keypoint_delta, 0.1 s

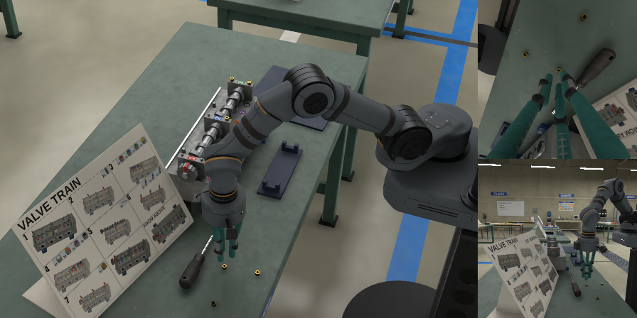R -27 1269 1108, 1 100 1, -58 1 -82, 20. Base. Camera 1320, 0 66 75, 100 -1 0

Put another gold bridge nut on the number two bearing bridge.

R500511492496500499500499497 B500500500
